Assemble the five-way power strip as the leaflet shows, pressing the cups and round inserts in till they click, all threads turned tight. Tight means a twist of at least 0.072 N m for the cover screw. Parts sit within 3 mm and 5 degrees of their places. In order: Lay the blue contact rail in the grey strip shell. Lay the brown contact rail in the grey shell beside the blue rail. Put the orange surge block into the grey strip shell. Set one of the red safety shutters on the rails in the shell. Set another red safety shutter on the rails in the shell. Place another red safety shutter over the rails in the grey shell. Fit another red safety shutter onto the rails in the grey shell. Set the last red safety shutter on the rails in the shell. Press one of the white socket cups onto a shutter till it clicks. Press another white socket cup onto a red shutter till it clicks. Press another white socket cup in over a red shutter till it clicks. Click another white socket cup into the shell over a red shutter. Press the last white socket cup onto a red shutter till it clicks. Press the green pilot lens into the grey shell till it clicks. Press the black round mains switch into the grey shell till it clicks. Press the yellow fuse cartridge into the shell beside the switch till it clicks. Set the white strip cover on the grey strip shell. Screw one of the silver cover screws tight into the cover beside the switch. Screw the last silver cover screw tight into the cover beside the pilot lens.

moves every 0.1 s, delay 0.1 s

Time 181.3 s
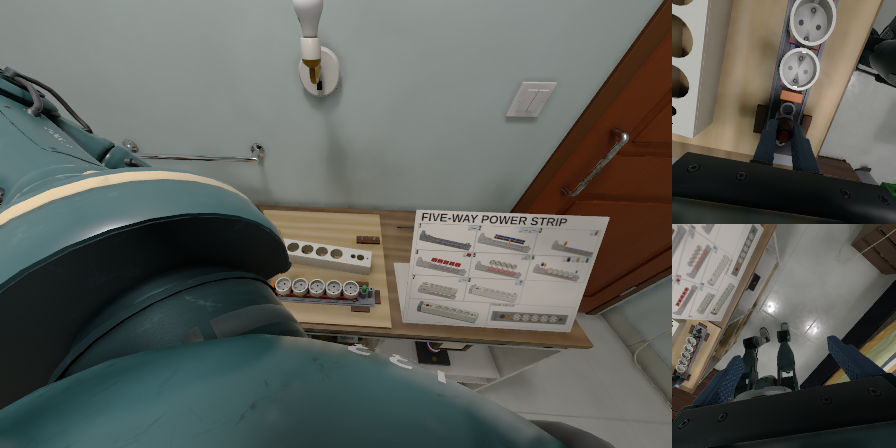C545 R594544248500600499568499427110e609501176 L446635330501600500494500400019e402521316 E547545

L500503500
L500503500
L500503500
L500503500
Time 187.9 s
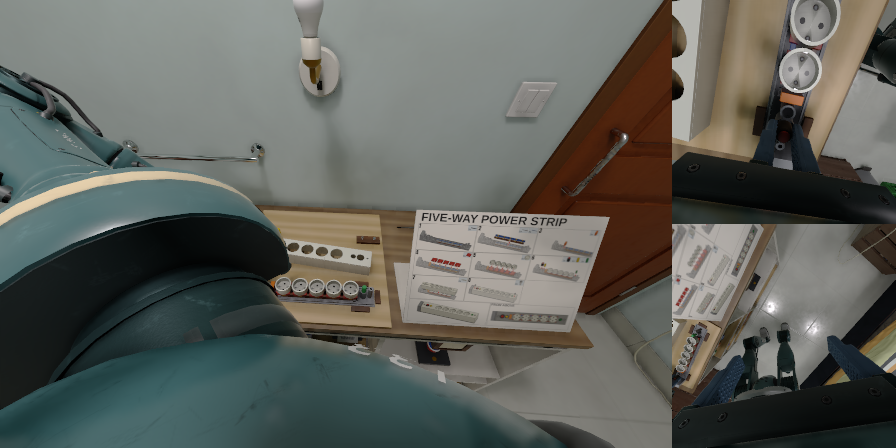C545 R594544249500600499568499427110e609501177 L446637330499600501494501400019e403522318 E547545

L502502496
hold
L501503496
L500503497
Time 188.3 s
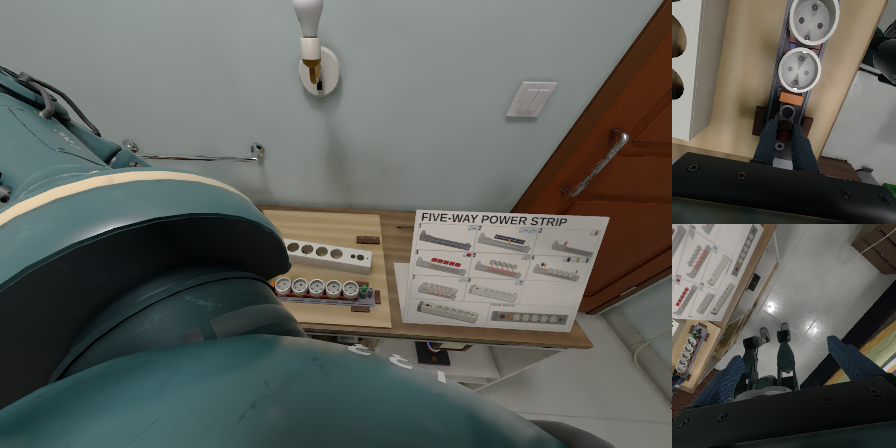C545 R594544248500600499568499427110e609501176 L446637330500600501494501400019e403522318 E547545

L499502497
hold
L499503498
L499503499
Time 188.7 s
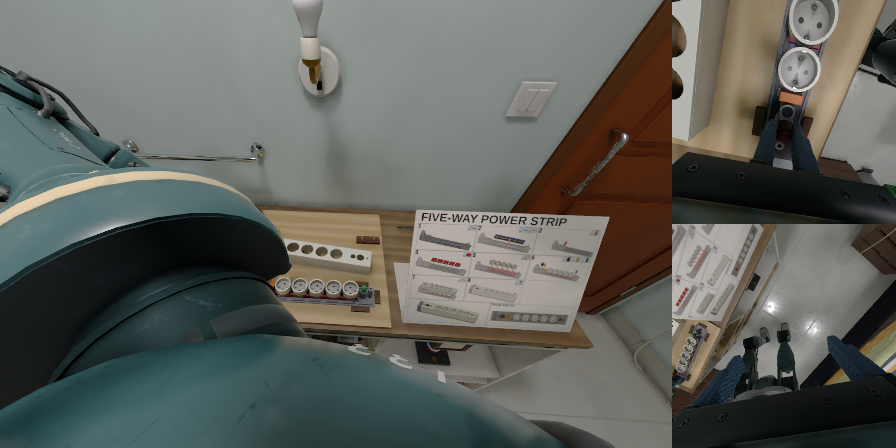C545 R594544248500600499568499427110e609501176 L446637330501600501494501400019e403521318 E547545

L499503500
hold
hold
hold
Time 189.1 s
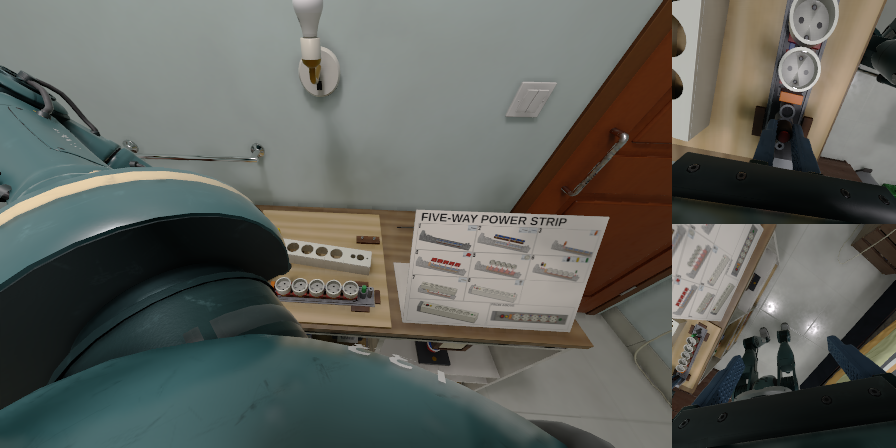C545 R594544249500600499568499427110e609501177 L446637330501600501494501400019e403521318 E547545

L500503500500502501500
hold
L499502501500500500500
L500503501500497499500
L500503500500497500500
